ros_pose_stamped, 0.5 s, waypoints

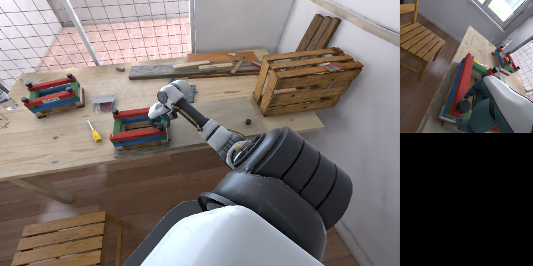R 494 -335 159, 0 -2 -100, 76 65 -1, 26, tips 15 19 124, 16 75 126, 6 44 74, -10 41 66, -21 39 60. Base. Head -51 54. Camera 37 -62 793, 37 -45 -81, -77 -64 0
pose: {position: {x: 0.4941, y: -0.3346, z: 0.1586}, orientation: {x: 0.420, y: 0.907, z: -0.008, w: 0.003}}
gripper: {position: 0.0255}
thumb: {thumb_x: 0.0147, thumb_y: 0.0189, thumb_z: 0.1243}
index: {index_x: 0.0156, index_y: 0.0751, index_z: 0.1259}
middle: {middle_x: 0.0061, middle_y: 0.0436, middle_z: 0.0741}
ring: {ring_x: -0.0098, ring_y: 0.0405, ring_z: 0.0659}
little: {little_x: -0.0211, little_y: 0.0393, little_z: 0.0596}
base: {forward: 0.0000, left: 0.0000, turn_left: 0.000}
head: {pan: -0.882, tilt: 0.939}

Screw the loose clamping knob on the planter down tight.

pose: {position: {x: 0.4960, y: -0.3356, z: 0.1590}, orientation: {x: -0.049, y: 0.999, z: -0.003, w: -0.001}}
gripper: {position: 0.0256}
thumb: {thumb_x: 0.0146, thumb_y: 0.0190, thumb_z: 0.1243}
index: {index_x: 0.0156, index_y: 0.0749, index_z: 0.1259}
middle: {middle_x: 0.0059, middle_y: 0.0438, middle_z: 0.0736}
little: {little_x: -0.0217, little_y: 0.0394, little_z: 0.0592}
base: {forward: 0.0002, left: -0.0001, turn_left: 0.000}
